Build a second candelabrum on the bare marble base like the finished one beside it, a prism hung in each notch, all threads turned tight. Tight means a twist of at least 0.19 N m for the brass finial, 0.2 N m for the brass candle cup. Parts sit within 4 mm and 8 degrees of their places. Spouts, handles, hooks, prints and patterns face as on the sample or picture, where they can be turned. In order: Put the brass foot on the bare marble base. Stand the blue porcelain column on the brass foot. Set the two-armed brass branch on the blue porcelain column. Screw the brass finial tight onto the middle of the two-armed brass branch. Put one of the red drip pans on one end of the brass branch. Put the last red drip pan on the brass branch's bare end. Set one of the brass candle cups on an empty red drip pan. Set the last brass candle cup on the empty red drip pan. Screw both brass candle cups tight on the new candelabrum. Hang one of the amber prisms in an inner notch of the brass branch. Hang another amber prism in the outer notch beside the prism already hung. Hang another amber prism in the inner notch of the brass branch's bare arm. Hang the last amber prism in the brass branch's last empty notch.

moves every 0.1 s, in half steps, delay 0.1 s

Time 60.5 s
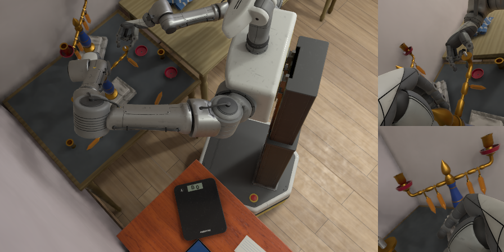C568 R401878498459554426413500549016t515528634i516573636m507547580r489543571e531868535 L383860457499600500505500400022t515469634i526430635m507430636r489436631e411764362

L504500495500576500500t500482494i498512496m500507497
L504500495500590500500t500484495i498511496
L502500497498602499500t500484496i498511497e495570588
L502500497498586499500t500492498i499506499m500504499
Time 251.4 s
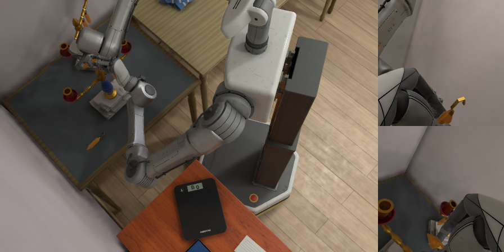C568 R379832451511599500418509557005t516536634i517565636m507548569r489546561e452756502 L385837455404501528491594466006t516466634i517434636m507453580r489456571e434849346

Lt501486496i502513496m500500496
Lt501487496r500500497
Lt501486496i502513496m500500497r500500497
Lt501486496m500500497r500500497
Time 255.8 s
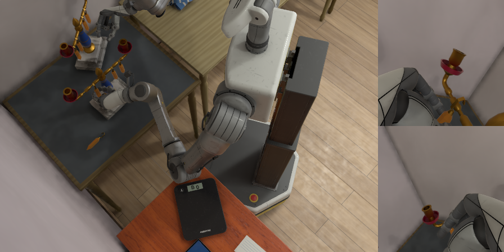C568 R390843488461559430413500549016t515528634i516574636m507547580r489544571e501805565 L378876442436547561570502572005t516464634i517436635m507451568r489453560e470878357

L503504500502500497500
L501500498
hold
hold
hold
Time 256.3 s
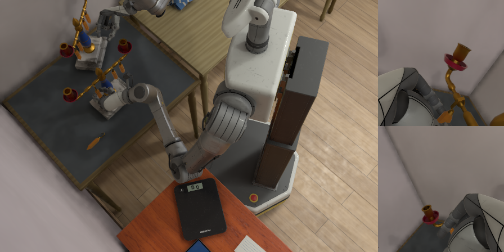C568 R390843488461559430413500549016t515528634i516574636m507547580r489544571e501805565 L378877442437547561570500572005t516464634i517436635m507451568r489453560e470878358

R502498497
R502498494 L501498496
hold
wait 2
L496500505500496500500
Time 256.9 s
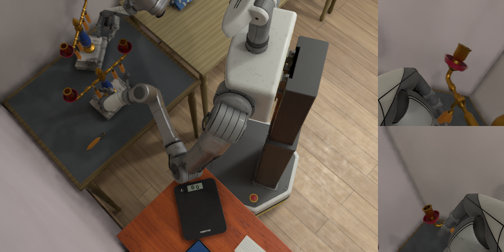C568 R390843488461559430413500549016t515528634i516574636m507547580r489544571e501805564 L378877441437547561570500572005t516464634i517436635m507451568r489453560e470878357

L490502510500492500500
R501498498 L488504513
L488506513
L490508507
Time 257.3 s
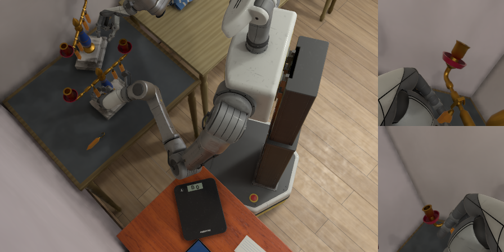C568 R389843488461559430413500549016t515528634i516574636m507547580r489544571e501805564 L375879444435547559567500574005t516464634i517436635m507451568r489453560e469878362

L493510503
L500512500
L501512498e496498499
Le494498498
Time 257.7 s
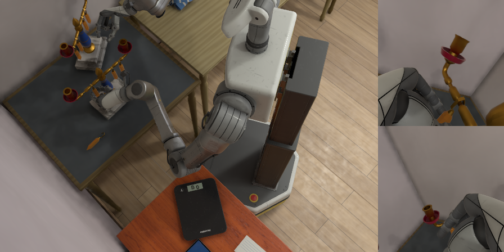C568 R389843488461559430413500549016t515528634i516574636m507547580r489544571e501805564 L374881445435547559567500574005t516464634i517436635m507451568r489453560e469878363

L501500498
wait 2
L502498497t502493498i501507498
L504498495t500499500i500501500
L502498497t500501500i500499500
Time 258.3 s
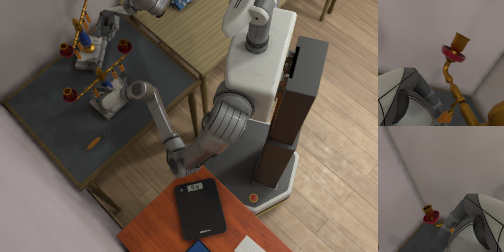C568 R389843488461559430413500549016t515528634i516574636m507547580r489544571e501805564 L374882445435547559567500574005t516465634i517435636m507451568r489453560e469878362

hold
L500498500t500501500i500499500
hold
Lt499505500i499495500m500500501
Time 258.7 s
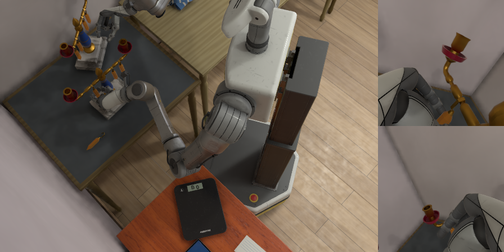C568 R389843488461559430413500549016t515528634i516574636m507547580r489544571e501805564 L374882445435547559567500574008t516466634i517433636m507451568r489453560e469878363

L506496495t499506500i499493500m500499504r500502505
L521486478498502499500m500500505
L534478460493506500500t500502500m500502508r500501506e511502458
L523486458484512501500m500502506r500501506e497494446
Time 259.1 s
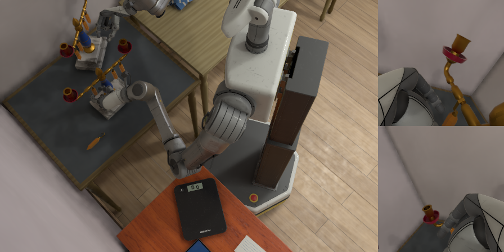C568 R389843488461559430413500549016t515528634i516574636m507547580r489544571e501805564 L376881443435548559567500574017t515472634i516427636m507451571r489455564e470878361

L506502465477520501500m500499504e481484444
L491512471474522498500m500500502r500501503e473478446
L487516473472522497500m500500502r500501502
L489516477471524499500
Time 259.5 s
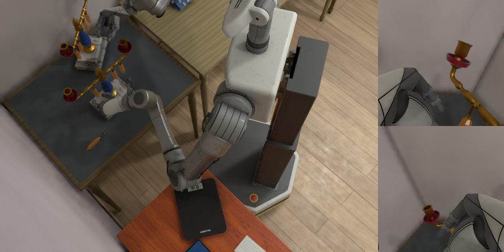C568 R389843487461559430413500549016t515528634i516574636m507547580r489544571e501805564 L378881435444559558577512562017t515472634i516426636m507453578r489456570e466874346

R504498498499500502500 L490514476471524499500m500500502
L490514476471524499500
L489514477471524499500
L488516479474524498500e462462460
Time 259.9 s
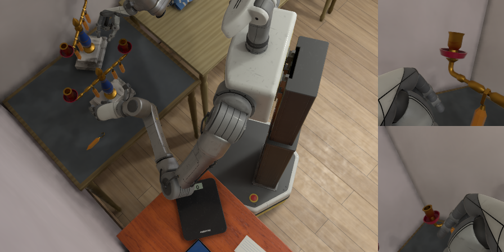C568 R390843487460559429413500549016t515528634i516574636m507547580r489544571e501806564 L376885431453570554586522546017t515472634i516426636m507453580r489457571e462870338

L489516477474524498500e461460462
L489514477471524499500e463460466
L491514479471524499500e464458471
L490514480471522499500e464458474
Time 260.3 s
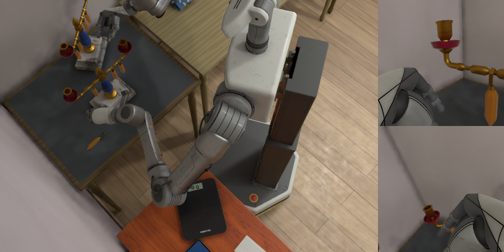C568 R389843487460559429413500549016t515528634i516574636m507547580r489544571e501806564 L374890426463581546593529525017t515472634i516426636m507453580r489457571e455862330

L490516480471524499500
L490516480472524497500
L491514479474524498500
L491516479474522498500
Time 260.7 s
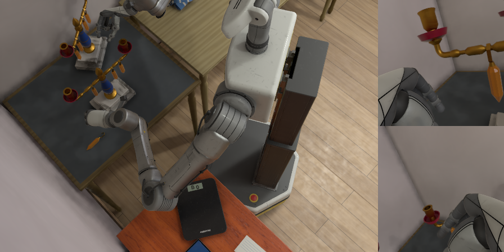C568 R390843487460559429413500549016t515528634i516574636m507547580r489544571e501806565 L371894421471590533595531502017t515472634i516426636m507453580r489457571e448853324

L490516480471522499500
L491516481471524499500
L493516483471524499500e466456495
L492516480471524499500
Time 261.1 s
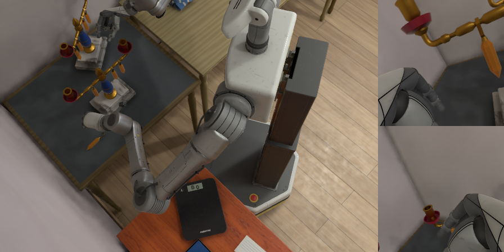C568 R390843487460559429413500549016t515528634i516574636m507547580r489544571e501806565 L369898417476595518594528479017t515472634i516426636m507453580r489457571e442845322

L490516480474522498500
L491516481474522498500
L491516481471524499500
L492518480471524499500
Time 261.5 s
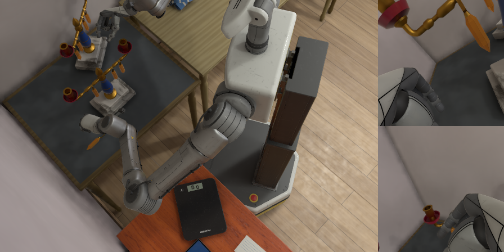C568 R390843487460559429413500549016t515528634i516574636m507547580r489544571e501806565 L367902412478598502588521458017t515472634i516426636m507453580r489457571e436837321

L491518481472522497500
L491516481474522498500
L491514481474522498500
L496512485478518499500e478474516
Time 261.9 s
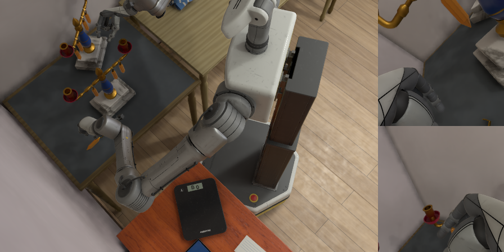C568 R390843487460559429413500549016t515528634i516574636m507547580r489544571e501806565 L365907407478596485580509440017t515472634i516426636m507453580r489457571e431830323

L497510488483514500500
L500504493490508500500
L501500498
hold
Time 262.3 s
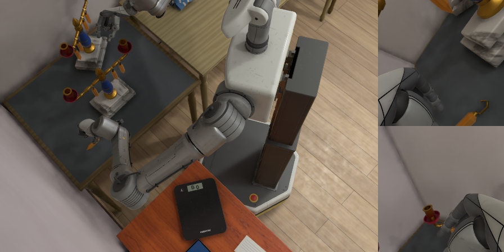C568 R390843487460559429413500549016t515528634i516574636m507547580r489544571e501806564 L364909404476594475573500431017t515472634i516426636m507453580r489457571e428826325

hold
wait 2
L503498502
hold
hold
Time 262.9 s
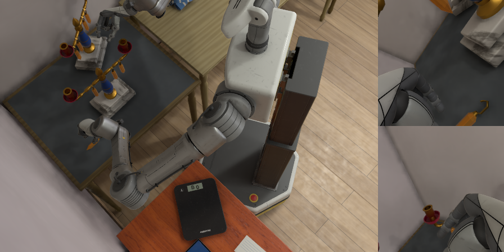C568 R390843487460559429413500549016t515528634i516574636m507547580r489544571e501806564 L364909404476594475573500431017t515472634i516426636m507453580r489457571e428826325

L503498500
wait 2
L499514494t500499500i500502499
L494532488
L492540487i500501500
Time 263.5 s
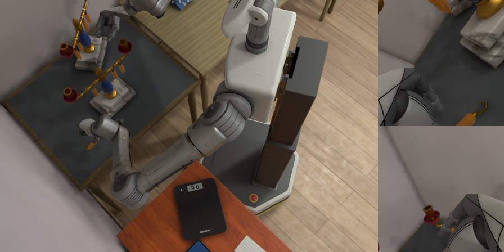C568 R390843487460559429413500549016t515528634i516574636m507547580r489544571e501806564 L364910404476594475573500431016t515472634i516427636m507453580r489457571e428827325

L491538489500500500500
L493534490
L494528491t500499500i500502500
L499520494t501496500i500505500
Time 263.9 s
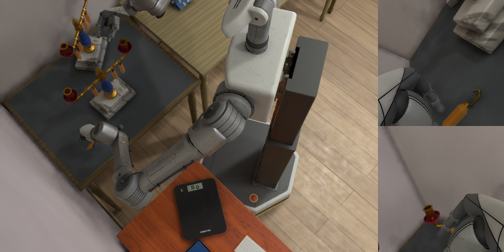C568 R389843487460559429413500549016t515528634i516574636m507547580r489544571e501806564 L361919401477594475573500431015t515471634i516427636m507453580r489457571e430832327

L501508496i500506500
Lt500496500i500506500
L501500498t501496500i501506500
Li501506500
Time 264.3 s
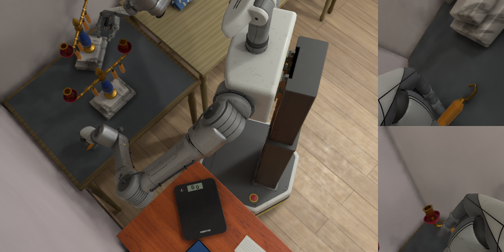C568 R390843487460559429413500549016t515528634i516574636m507547580r489544571e501806564 L361922400477594475573500431008t516467634i516433636m507453580r489457571e431834327

Lt500501500i501503499
Lt500495499i501507498m500500499r500500499
Lt501489497i502511496m500500497r500500497
Lt501485495i502514495m500500496
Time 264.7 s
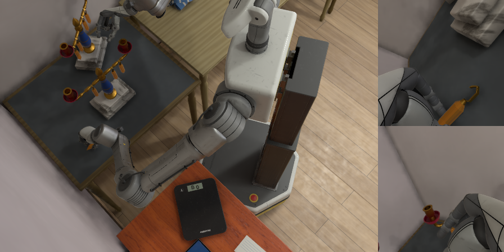C568 R390843487460559429413500549016t515528634i516574636m507547580r489544571e501806564 L361922401476594475573500431006t516467634i517436636m507453580r489457571e431834327

Lt501486496r500500497
Lt501486496i502515495m500500497r500500497
Lt501486496m500500497r500500497
Lt501486496m500500497r500500497
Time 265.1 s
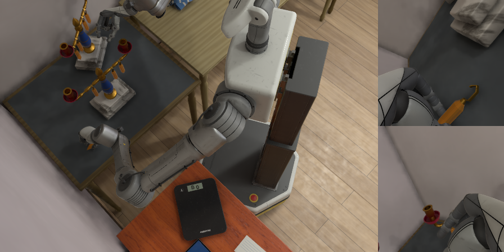C568 R390843487460559429413500549016t515528634i516574636m507547580r489544571e501806564 L361922401476594475573500431004t516465634i517437635m507453576r489457567e431834327

L501494498t501486496m500500497r500499497
L501470498t501486496m500500497r500499497
L500440503501500498500t501488497i502512496m500500497r500499497e481458489
L503430517510498493500t501489497i502510497m500500497e477450491
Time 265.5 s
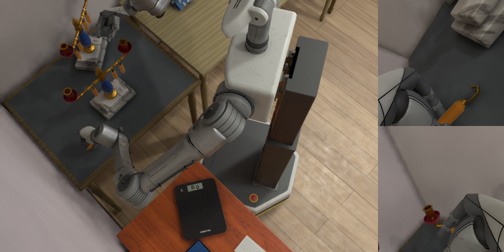C568 R389843487460559429413500549016t515528634i516574636m507547580r489544571e501806564 L361920400476594475573500431004t516465634i517437636m507452572r489456563e431833326

L500434530518496486500t501490497i502509497m500500497r500499498
L498444540526496482500t501492498i501508498m500499498r499498499
L497454545530496480500t501490497i501509497
L500460544531496478500t501494498i501507498
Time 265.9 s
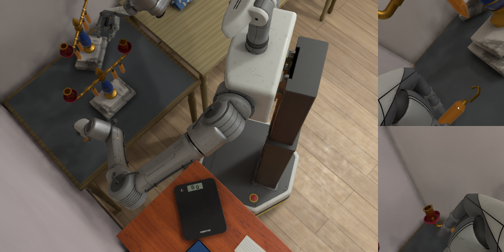C568 R390843487460559429413500549016t515528634i516574636m507547580r489544571e501806565 L361907407485598486574502433005t516465634i517436636m507452568r489454560e427823324

L499462542529494477500i501507498m500500501r500500501
L500464537530494480500t501493498
L504470532530496480500
L504474528531496478500m499500501r500501501
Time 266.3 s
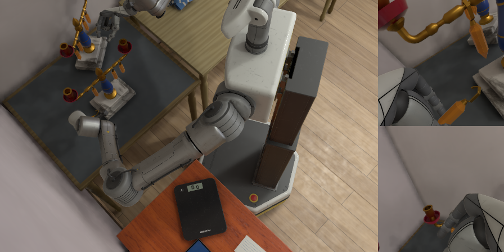C568 R389843487460559429413500549016t515528634i516574636m507547580r489544571e501806565 L361899417502600508577504437006t516466634i517436636m507452569r489454561e424819326

L504476525531494478500
L506480522530494480500
L509482519530496480500e487474511
L510484517531496478500e480460518
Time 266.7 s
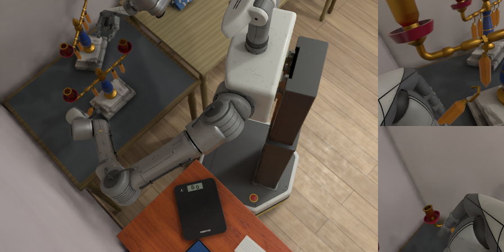C568 R389843487460559429413500549016t515528634i516574636m507547580r489544571e501806565 L362894423516594531580505441006t516466634i517436636m507452570r489455562e423816326

L508486516530494480500i501508498e480464520
L507488510523494485500t501491498i501509497e485484517
L509490509517496487500t501490497i501511496m500500499r500499499e497506508
L510492507514498488500t501491498i501509497e510532500
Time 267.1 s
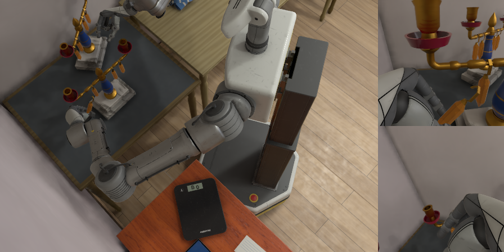C568 R389843487460559429413500549016t515528634i516574636m507547580r489544571e501806565 L363891427527582551583506445005t516466634i517436636m507452570r489455562e420809328

L511492508517498487500t501493498i501506498e517550497
L511492508522496484500m500500501
L513492512527496480500r500501501
L512490511530496480500t501493499
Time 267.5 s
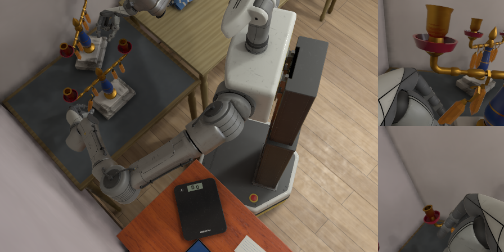C568 R390843487460559429413500549016t515528634i516574636m507547580r489544571e501806565 L365889430534571561585505447006t516466634i517436636m507452569r489454561e423818326

L512490511531496478500i501508498
L512490514531496478500i501507498
L512492514530494480500
L510494510525496483500
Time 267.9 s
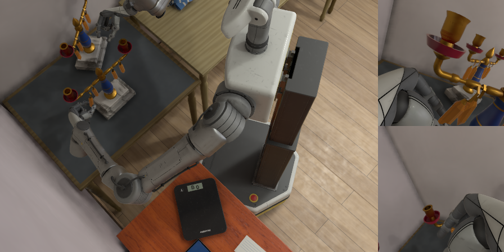C568 R390843487460559429413500549016t515528634i516574636m507547580r489544571e501806565 L368886434542547578587502451006t516466634i517436636m507452570r489455562e432836328

L510494507518498486500
L506496505510498493500
hold
hold
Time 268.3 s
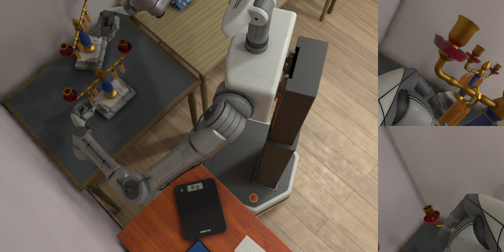C568 R389843487460559429413500549016t515528634i516574636m507547580r489544571e501805565 L369885435544535583588500453006t516466634i517436636m507452570r489455562e434841330

hold
L492498504501498496500
L483500510502496494500
L480502510501496496500
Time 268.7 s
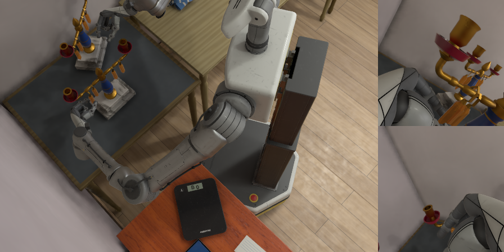C568 R390843487460559429413500549016t515528634i516574636m507547580r489544571e501806565 L368885435543534584589499454006t516466634i517436636m507452570r489455562e434841330

L484504508500496497500
L488506506
L492508504
L499510502
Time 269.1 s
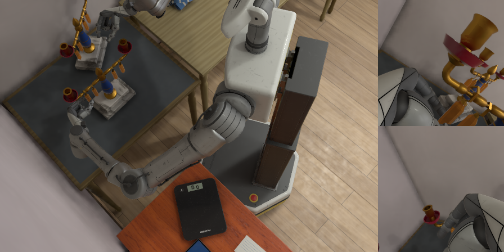C568 R389843487460559429413500549016t515528634i516574636m507547580r489544571e501806564 L364887438542532585590497456006t516466634i517436636m507452570r489455562e433842335

L502512501
hold
hold
L501498498
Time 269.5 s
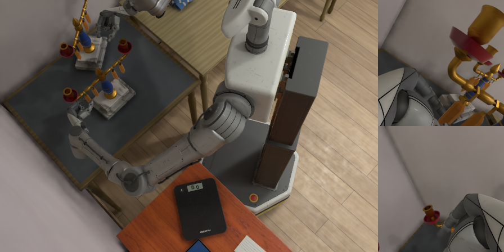C568 R390843487460559429413500549016t515528634i516574636m507547580r489544571e501806565 L363889438542532585590497456006t516466634i517436636m507452570r489455562e433843337

hold
Li501506498
R526490492t500497500i500502500e508492506 Lt501497499i500503499
R559480483t499495500i500505500e527488514 Lt500501500i499500500
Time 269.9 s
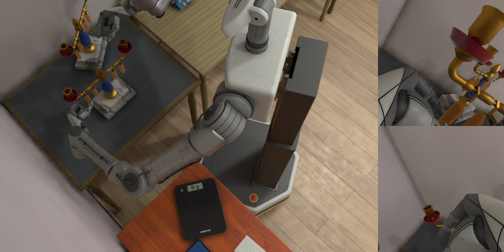C568 R390843487460559429413500549016t515528634i516574636m507547580r489544571e501806565 L363889438542532585590497456006t516466634i517436636m507452570r489455562e433843337

R586472476499500502500t499495500e542488521 L504496498i500499500
R600472471496500502500 L506498499t500501500
R604488469 Li500499500
R602508468497498500500e551522512 L503498500t500502500i500498500e494496508
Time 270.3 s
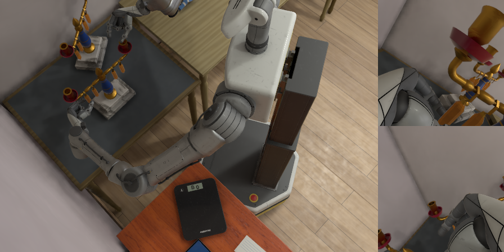C568 R406838483459558429413500550023t514523634i516578636m507547580r489544571e510804569 L363889438542532585590497456008t516467635i517435636m507452570r489455562e433844337

R596536471497498500500e550540506 Lt499505500i499494500m500501501r500501501e494494508
R588558475497498500500e553560499 Lt500500499i499497500m500502504r500501504
R579574476e553574492 L496490478t500501500i499497500m500500503r500501506
R571582477497498500500e554576487 L489478450497498500500t500504500i500496500m500500503r500501506
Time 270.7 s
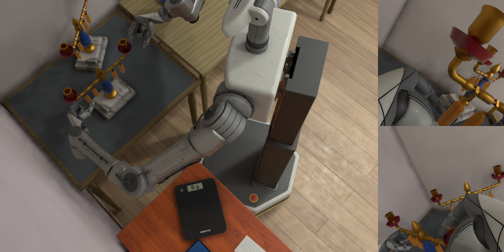C568 R426845477459556428413500549024t514523634i516579636m507547580r489544571e522812570 L363889438542532585590497456013t515470634i516430636m507453572r489456564e432843337

R565586478e555576483 L509476437491494506500t499508500i500493499m500500502r501501505
R561590480499500502500e557572480 L546480440482492511500t499507500i500493500m500500502
R560590482499500502500e560570475 L580484452482492511500i500495500m500500502
R559588483497500500500e575576465 L598486467487492508500t500501500m500500502
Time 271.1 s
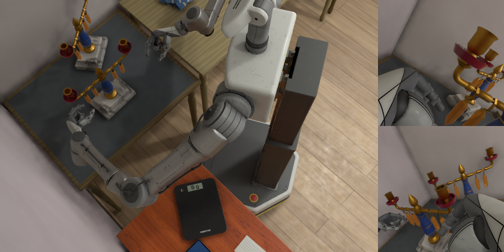C568 R441866472459555428413500549024t514523634i516579636m507547580r489544571e538832565 L368885425536542583592498461023t514477634i516423636m507453575r490457571e436831316

R552578486497500500500e577574462 L593492481491496506500m500500502
R541564491e572562458 L570492489493498503500m500500502
R524540495e548540471 L555496493494500501500m500500502
R510516497 L552496493496500502500m500500502
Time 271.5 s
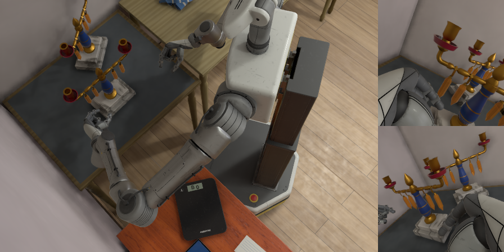C568 R451880470458554427413500549024t514523634i516579636m507547580r489544571e551844559 L384884421531548582594499465024t514477634i517421636m507453577r490457571e435817308

L567498489496498502500m500500502
L587494486495498504500
R503496500 L589494486493498503500
L575494488493498503500
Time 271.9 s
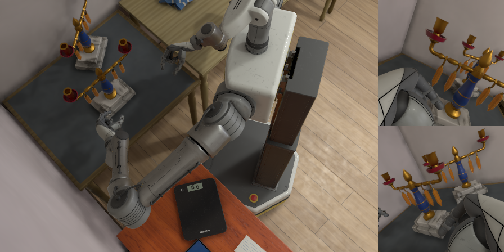C568 R452882469459554427413500549024t514523634i516579636m507547580r489544571e553846557 L400884418528552580594500467024t514477634i517421636m507453580r490457571e432801306

L545496493
L518498499
hold
hold
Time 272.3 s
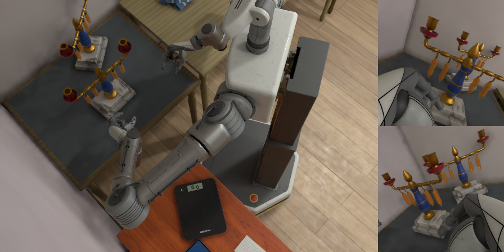C568 R452882470459554427413500549024t514523634i516579636m507547580r489544571e553846557 L408884416527555579595500468024t514477634i517421636m507453580r490457571e432798306

hold
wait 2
R502500501
hold
R502498501
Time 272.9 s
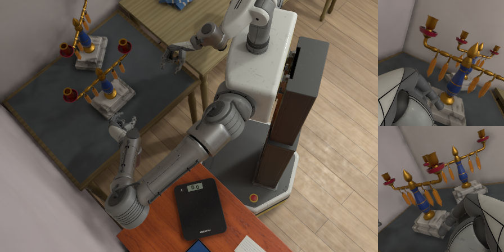C568 R452882470459554427413500549024t514523634i516579636m507547580r489544571e553846557 L408884416527554579595500468024t514477634i517421636m507453580r490457571e432798306

hold
hold
hold
hold
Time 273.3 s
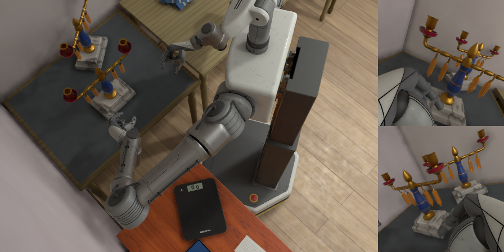C568 R452882470459554427413500549024t514523634i516579636m507547580r489544571e553845557 L408884416527554579595500467024t514477634i517421636m507453580r490457571e432798306

hold
hold
hold
hold
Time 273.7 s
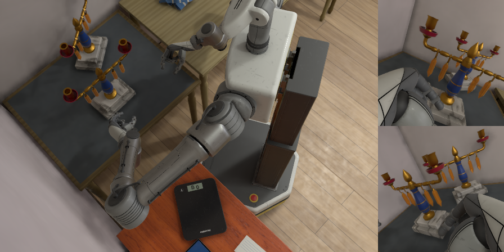C568 R452882470459554427413500549024t514523634i516579636m507547580r489544571e553845557 L408884416527554579595500467024t514477634i517421636m507453580r490457571e432798306

done
